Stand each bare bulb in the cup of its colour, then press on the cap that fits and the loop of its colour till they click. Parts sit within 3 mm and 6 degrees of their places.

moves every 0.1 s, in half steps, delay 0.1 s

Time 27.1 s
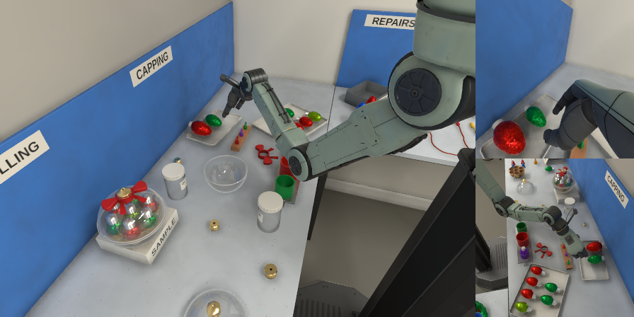C540 R485652509452588507518503598022t519527648i520585650m508552589r486548580e549630401

R438520540501532495500
R440524537502530496500
R448526530502528496500
R465526520501522497500
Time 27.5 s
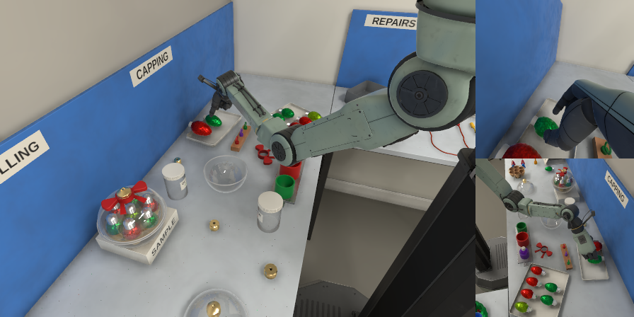C540 R472657518458589517539501592022t519527648i520585650m508552589r486548580e537621407

R481522511502514499500
R493512504502508499500
R498504501
hold
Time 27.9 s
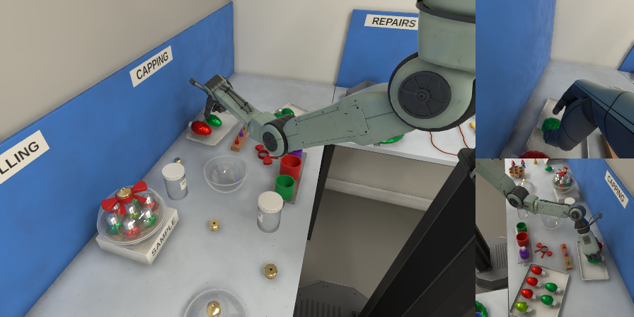C540 R468661520461589521548500588022t519527648i520585650m508552589r486548580e531614410

hold
hold
R493508504
R484516509
R477522513
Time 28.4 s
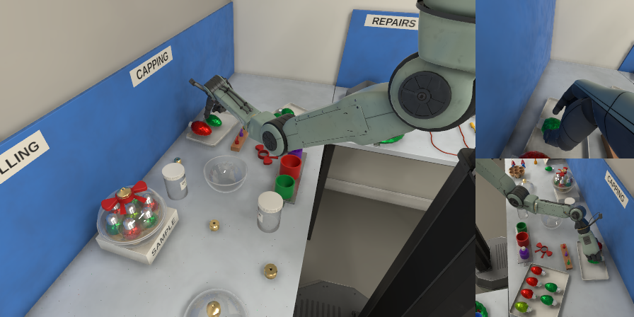C540 R468662521461589521548500588022t519527648i520585650m508552589r486548580e530613411

R476526514
R478522515
R484516509
R493508504
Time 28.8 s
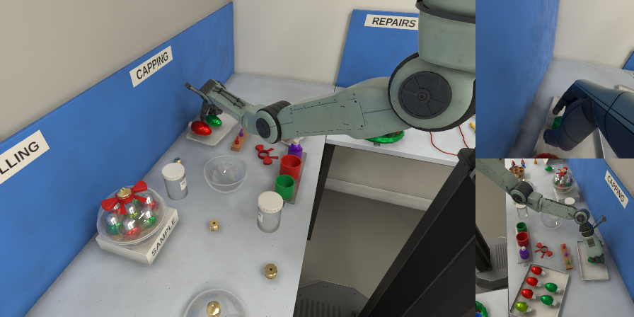C540 R463667524461589521548500588022t519527648i520585650m508552589r486548580e525605415

hold
hold
hold
hold
Rt500502500i500499500
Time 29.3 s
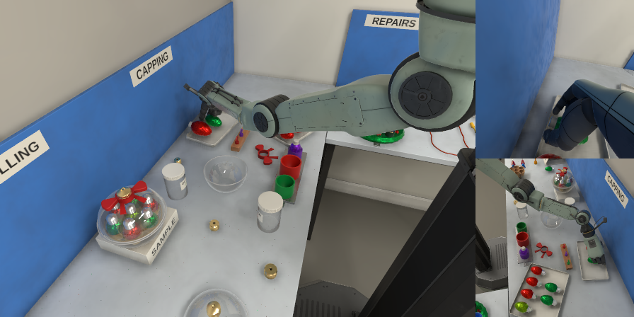C540 R462668524461589521548500588022t519527648i520585650m508552589r486548580e524603416

Rt500505500i500496500
hold
Rt500504500i501495500
Rt500503500i501495500
Rt500503500
